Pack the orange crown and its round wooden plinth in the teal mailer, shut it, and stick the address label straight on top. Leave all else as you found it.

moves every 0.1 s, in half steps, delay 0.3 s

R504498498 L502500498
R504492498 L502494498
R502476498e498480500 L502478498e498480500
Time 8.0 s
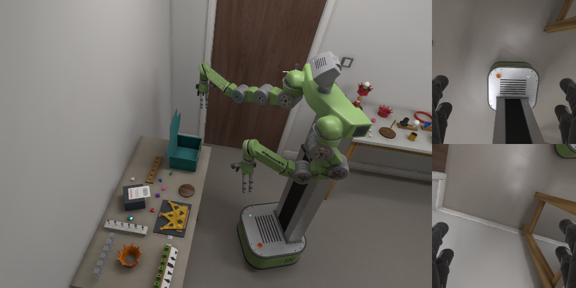C543 R506821704500600500519500402126t518426647i518574647m482574647r482426647e567769657 L569821525500600500480500598126t518574647i518426647m482426647r482574647e641785513

R502460498e498466500 L502462498e498464500
R504450496e500454500 L504454498e498456500
R506458496e500456498 L504460498e498460500
R504468498e500462500 L504470498e498470500
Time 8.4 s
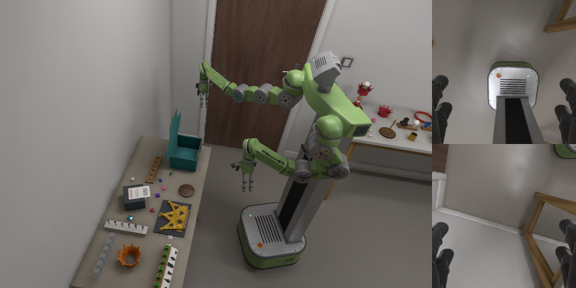C543 R506818704500600500519500402126t518426647i518574647m482574647r482426647e567768657 L569818525500600500480500598126t518574647i518426647m482426647r482574647e641784513

Re500480500 Le498486500
R502496498
hold
hold
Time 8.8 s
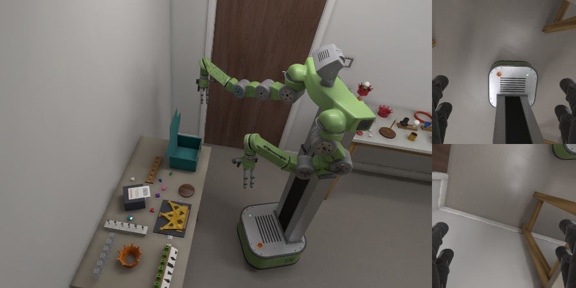C543 R507811704500600500519500402126t518426647i518574647m482574647r482426647e567759657 L569810525500600500480500598126t518574647i518426647m482426647r482574647e641776513

hold
B502499498
B508496492
B519491481
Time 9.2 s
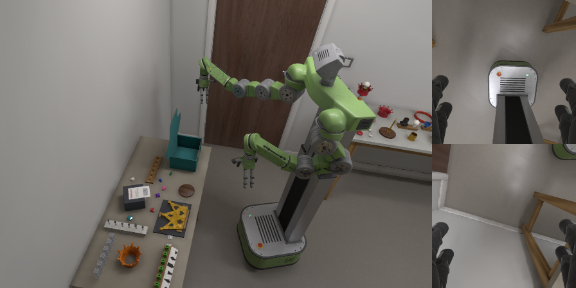C543 R506811704500600500519500402126t518426647i518574647m482574647r482426647e567759657 L569811525500600500480500598126t518574647i518426647m482426647r482574647e641775513

B530486470
B539481460
B546477454
B550475450
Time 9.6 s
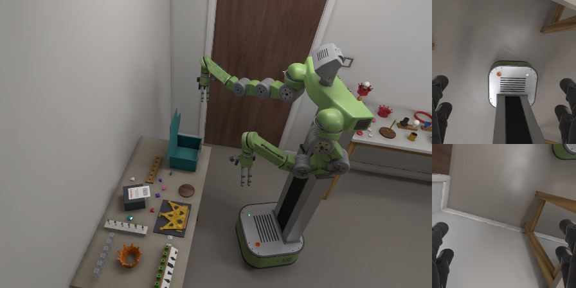C543 R508810709500600500516500401126t518426647i518574647m482574647r482426647e566759660 L564810528500600500483500599126t518574647i518426647m482426647r482574647e636775515

B552474448
B550475449
B546477453
B539481460
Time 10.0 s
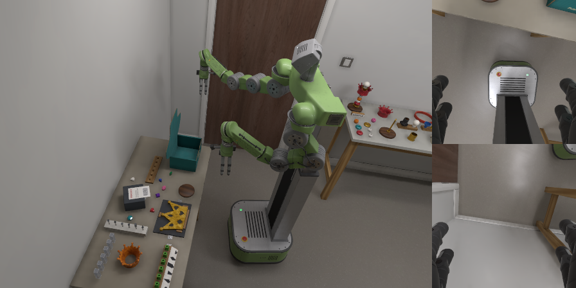C543 R506811735500600500503500400126t518426647i518574647m482574647r482426647e559759676 L538811548501600500496500600126t518574647i518426647m482426647r482574647e611775523

B530485469
B519491480
B508496491
hold
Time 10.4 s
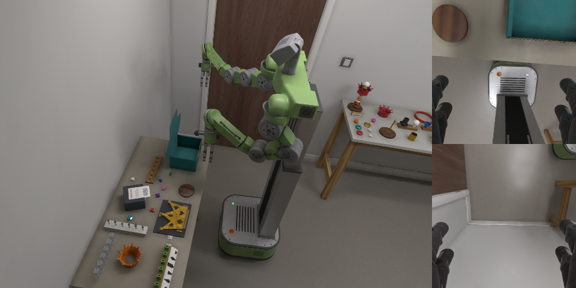C543 R510812759500600499490499400126t518426647i518574647m482574647r482426647e555759694 L518811569500600500509500600126t518574647i518426647m482426647r482574647e586775536

L506498492
hold
hold
hold
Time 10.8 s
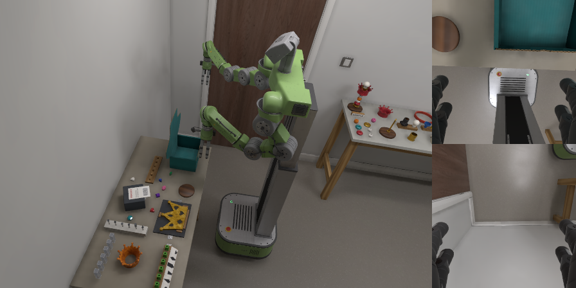C543 R512811763500600500488500401126t518426647i518574647m482574647r482426647e555760699 L515810573500600500512500599126t518574647i518426647m482426647r482574647e580775540

hold
hold
hold
hold
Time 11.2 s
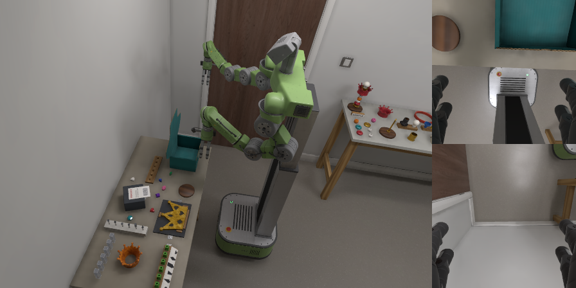C543 R512811763500600500488500401126t518426647i518574647m482574647r482426647e554759699 L515811573500600500512500599126t518574647i518426647m482426647r482574647e579775540

hold
R501498482500496502500t500505500i500495500m500495500r500505500 L498502494500488500500t500494500i500506500m500506500r500494500
R500500466500490502500t500511500i500489500m500489500r500511500 L495508490500472500500t500489500i500511500m500511500r500489500
R500502436498480504500t500511500i500489500m500489500r500511500 L489514479500448500500t500492503i500513504m500513504r500487504
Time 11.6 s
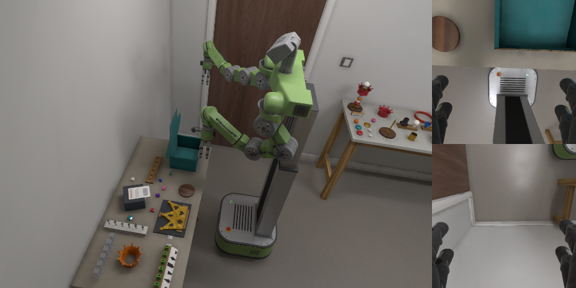C543 R512811763500600500488500401126t518426647i518574647m482574647r482426647e554759699 L515810573500600500512500599126t518574647i518426647m482426647r482574647e579775540

R501500416498474504500t500509499i500489499m500489499r500511499 L488520471500432500500t500501500i500500499m500500499r500500499
R503500422498478504500t500507500i500489500m500489500r500511500 L490516471500438500500t500500499i500501499m500501499r500499499
R501500442498484504500t500505500i500496500m500496500r500504500 L495512480500454500500t500500498i500499498m500499498r500501498
R503500458496486504500t500506500i500496500m500496500r500504500 L497508486500464502500t500497499i500501499m500501499r500499499
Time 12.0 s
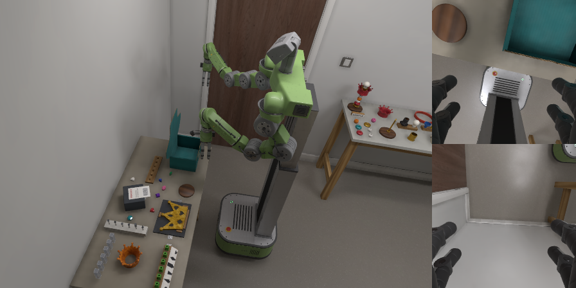C543 R511811754498600499497499400109t518437647i518562647m482562647r482438647e555767695 L513813571501600500486500599112t518565648i518437648m482437648r482563648e578777540

R502502462496486502500t500499500i500493500m500493500r500507500 L497508488500468502500t500489502i500516502m500516502r500484502
R500500460498488502500t500510501i500475499m500475499r500525499 L495508488500468500500t500476502i500535501m500535501r500465501
R501500448498486502500t500501500i500499500m500499500r500501500 L493510484500460500500t500501499i500498499m500498499r500502499
R500498426498478504500t500502500i500506500m500506500r500494500 L490516473500442500500t500509498i500486498m500486498r500514498
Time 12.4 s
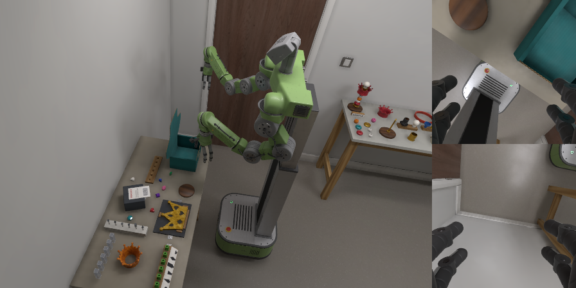C543 R511812743495600498509498400094t518445647i518555647m482555647r482445647e557777688 L512815567500600500454500589112t518564647i518437647m482437647r482563647e578780540

R502498404498470506500 L486520467500424500500
R500498392498466508500 L484524463500414500500
R499498388498466508500 L484524463500410502500
R499500388496466508500 L484524465500408502500
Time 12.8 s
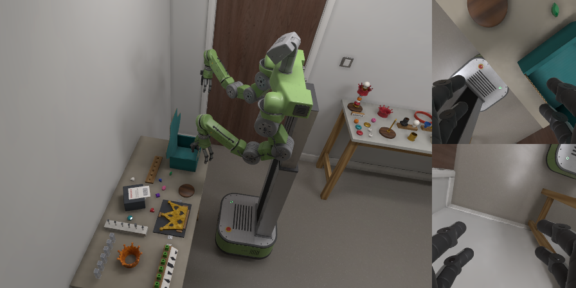C543 R511813731494600496522497403086t518447647i518550647m482550647r482450647e560778680 L509818563501600500426500568103t518561647i518442648m482442648r482558648e577783539

R499502390496464508500 L484524465500406500500
R499502390496464508500 L482526465498406500500
R497502388496464508500 L482526463498406500500
R499502390496466508500 L484524463500408502500
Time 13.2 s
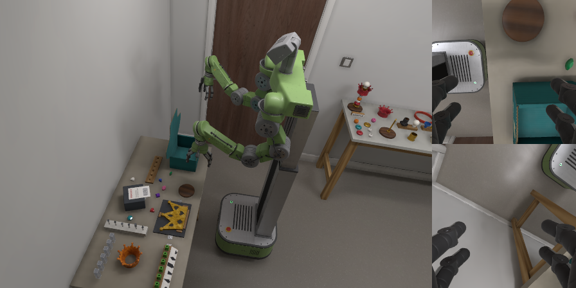C543 R511813708490599492545497411089t518447647i518552647m482552647r482448647e567780665 L506823556500600501401500510110t518563647i518437647m482437647r482563647e576788539

R499502390496466508500 L484524463500408502500
R498502394496466508500 L484524465500408500500
R498502402496468506500 L482526465500406500500
R498500428496476504500 L482526465498406500500
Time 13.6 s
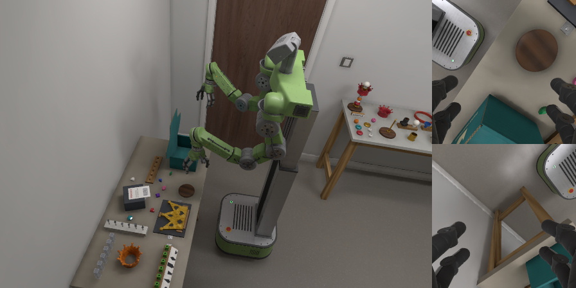C543 R510814686487598487566499425089t518447647i518552647m482552647r482448647e574782653 L502829549500600500415500447110t518563647i518437647m482437647r482563647e573793538

R499500454498486504500 L484524465498408500500
R499500480498494502500e519458485 L484522467500410502500
R500500494 L486520471500418502500
L489514475500438500500
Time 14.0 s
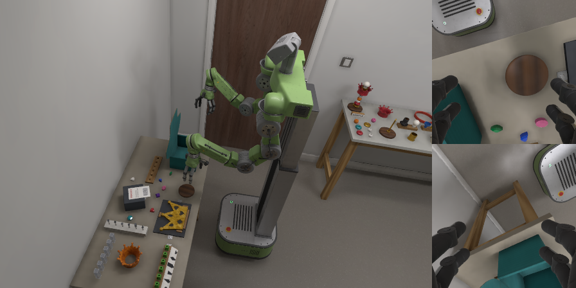C543 R510814668487598483579500439089t518447647i518552647m482552647r482448647e580784645 L498834541501600500466500406110t518563647i518437647m482437647r482563647e570799538

L497510484500460500500
L498504494
R502498500 L500502500498494500500
L502500500
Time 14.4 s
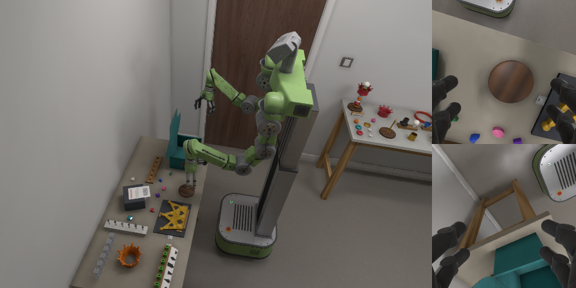C543 R510815667487597482580500440089t518447647i518552647m482552647r482448647e582779643 L495838536501600501517500401110t518563647i518437647m482437647r482563647e567803537

hold
hold
hold
L502498500
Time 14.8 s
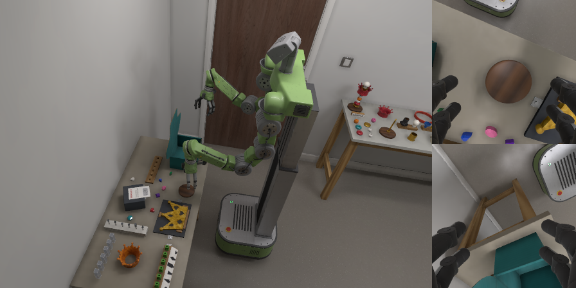C543 R510814667487597482580500440089t518447647i518552647m482552647r482448647e582779643 L495839535501600500522500402110t518563647i518437647m482437647r482563647e567803536

R504498498 L502496500
Le516458499
L504498498
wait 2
L498508498
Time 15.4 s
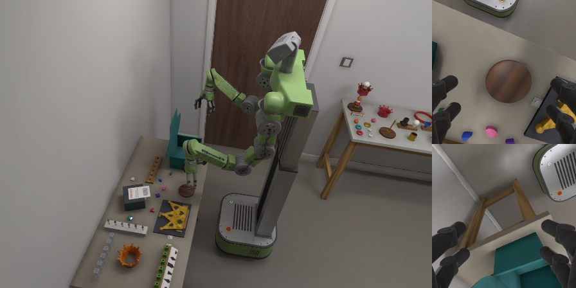C543 R510814667486597482580500440089t518447647i518552647m482552647r482448647e582779643 L495838536501600500522500402110t518563647i518437647m482437647r482563647e567803536

L492522494t500499500i500501500m500501500r500499500
L487546485502500502500t500497500
L481568479t500488501i500515502m500515502r500485502
L483572481t500497500i500503500m500503500r500497500
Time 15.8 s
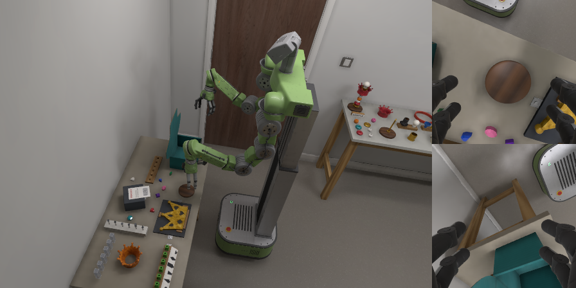C543 R510814666486597482580500440089t518447647i518552647m482552647r482448647e582779643 L495839535501600500522500402110t518563647i518437647m482437647r482563647e567803536

L491558489t500494501i500511501m500511501r500489501
L498536498t500483500i500527499m500527499r500473499
Lt500501500i500502500m500502500r500498500
Lt500508499i500489499m500489499r500511499
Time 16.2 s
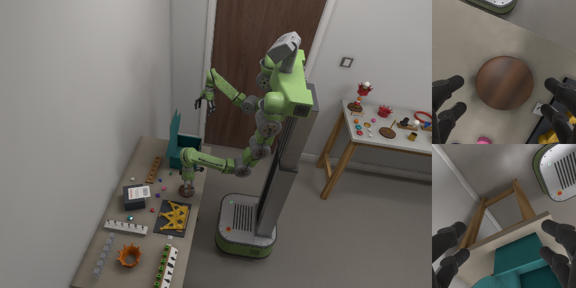C543 R510814666486597482580500440089t518447647i518552647m482552647r482448647e582779643 L492851532501600501522500402094t518555647i518446648m482446648r482554648e566806536

Lt500512499
L502498498
hold
L502502498
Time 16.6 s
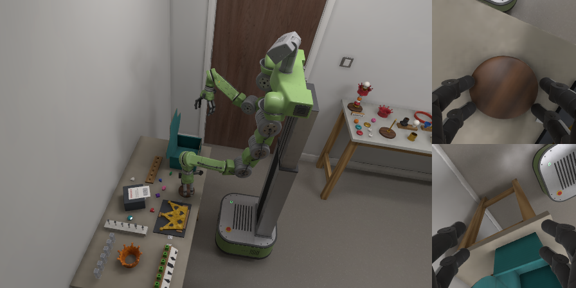C543 R510814666486597482580500440089t518447647i518552647m482552647r482448647e582779643 L491856532500600501522501402086t518553648i518452648m482452648r482548648e567807536

L502508500
R502498500 L502516500
L502522500
L502522500
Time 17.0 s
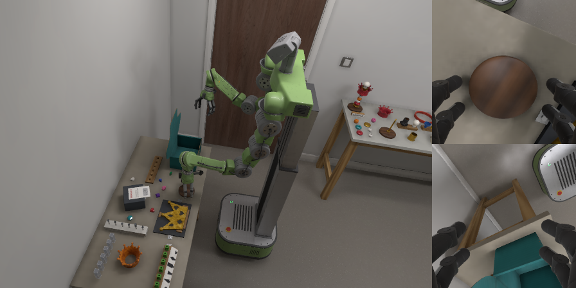C543 R510814666487597482580500440089t518447647i518552647m482552647r482448647e582779643 L491856532500600500522500402100t518558647i518442647m482442647r482558647e567807536

L502516500
L500508500
L502508498
hold
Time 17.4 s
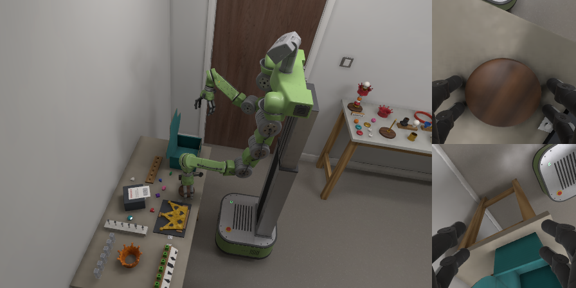C543 R510814667486597482580500440089t518447647i518552647m482552647r482448647e582779643 L491860532500600500522500402100t518558647i518442647m482442647r482558647e568807536

hold
Lt500493500i500504500m500504500r500495500
hold
Li500505500
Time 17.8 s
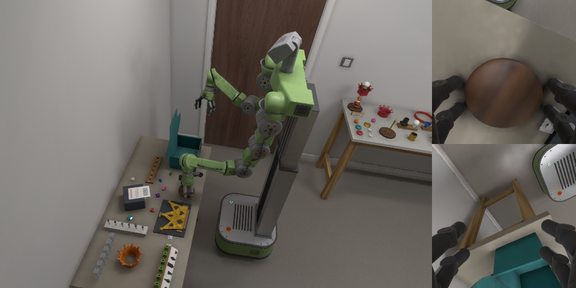C543 R510814667486597482580500440089t518447647i518552647m482552647r482448647e582779643 L491860532499600500522501402100t518558647i518442647m482442647r482558647e568807536

Lt500498500i500505500m500505500r500494500
Li500506500r500494500
Lt500498500i500506500m500505500r500494500
Lt500503500i500506500m500506500r500493500
Li500507501r500493501
Li500507501m500506501r500493501
Lm500506501r500493501
Lm500506501
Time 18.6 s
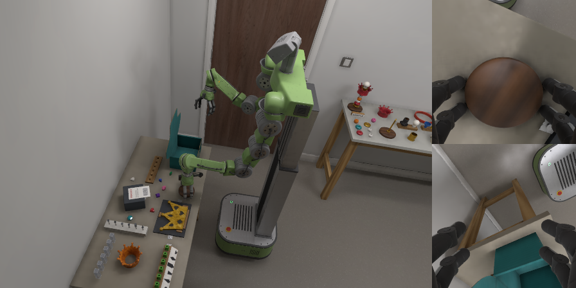C543 R510814667486597482580500440089t518447647i518552647m482552647r482448647e582779643 L491860532499600500522501402091t519554647i518447646m482446646r482553646e568807536

Li500506500m500505500
Lm500505500r500498500
Li500501500m500505500
Lt500495501i500504501m500504501r500495501
Lt500491501i500510501m500509501r500489501
L504502498t500491500m500510500r500488501
L504492498i500511500m500510500
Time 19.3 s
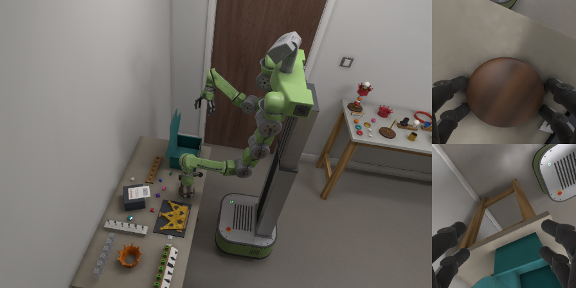C543 R510814667486597482580500440089t518447647i518552647m482552647r482448647e582779643 L491860532499600501522501402091t519556647i518450646m482450646r482552646e568807536

L504470498m500510500
L502438500r500489500
L502418504
L501412510500502500500
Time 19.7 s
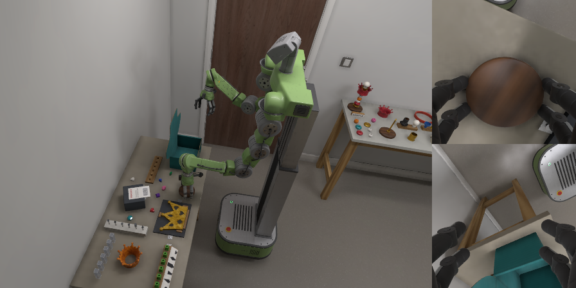C543 R510814667487597482580500440089t518447647i518552647m482552647r482448647e582779643 L491859532500600501522501402085t519551647i518451647m482451647r482551646e568807536

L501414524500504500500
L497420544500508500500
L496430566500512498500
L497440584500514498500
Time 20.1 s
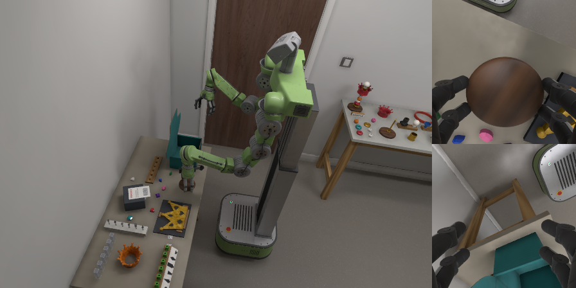C543 R510814667486597482580500440089t518447647i518552647m482552647r482448647e582779643 L491843533499600500521501402085t519551647i518451646m482451647r482551646e566805536

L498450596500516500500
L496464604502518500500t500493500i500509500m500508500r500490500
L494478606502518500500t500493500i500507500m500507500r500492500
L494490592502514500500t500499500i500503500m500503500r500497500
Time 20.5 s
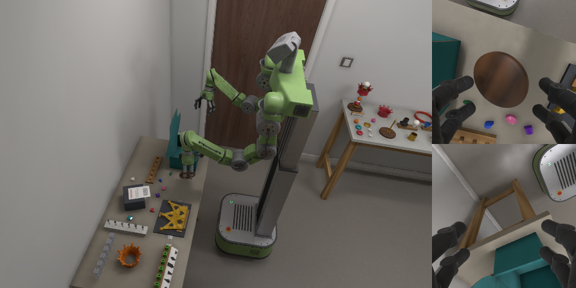C543 R510814667487597482580500440089t518447647i518552647m482552647r482448647e582779643 L490830547500600500513500401074t519548647i518458646m482458647r482543646e562797539

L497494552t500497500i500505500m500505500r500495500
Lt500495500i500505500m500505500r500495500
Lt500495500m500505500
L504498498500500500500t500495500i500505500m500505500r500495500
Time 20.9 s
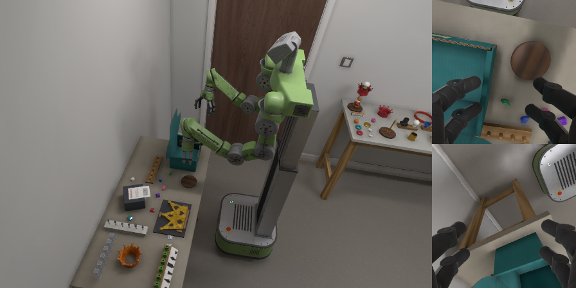C543 R510814667487597482580500440089t518447647i518552647m482552647r482448647e582779643 L489826567500600500502500400062t519543647i518465646m482464647r482535646e558792545

Lt500502500i500491500m500491500r500509500
Lt500509500i500485500m500485500r500515500
Lt500515500i500480500m500480500r500520500
L500498498t500517500i500480500m500480500r500520500
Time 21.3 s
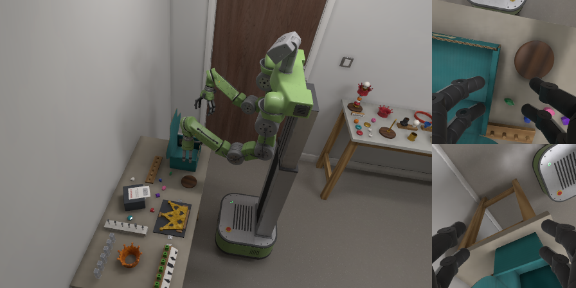C543 R510814667486597482580500440089t518447647i518552647m482552647r482448647e582779643 L489826567500600500502500400051t519537647i518470647m482470647r482530646e557792546

Lt500514500i500484500m500484500r500517500
hold
Lm500495499
hold
